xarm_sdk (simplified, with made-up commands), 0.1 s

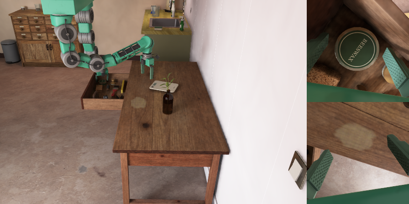R 476 0 965, 0 2 -100, 58 -81 -2, 104. L -9 698 591, -15 31 -94, 90 43 0, 104. Base. Camera 524 -1804 1753, 0 87 -49, 100 1 1
right.set_servo_cartesian([475.8, 0.5, 964.7, -179.0, -1.0, 35.6])
right.set_gripper_position(850)
left.set_servo_cartesian([-8.7, 697.8, 590.6, -179.9, -20.0, 115.3])
left.set_gripper_position(850)
base.move(0.0, 0.0, 0.0)

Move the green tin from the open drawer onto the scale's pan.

left.set_servo_cartesian([-8.7, 697.8, 571.6, -180.0, -20.1, 115.3])
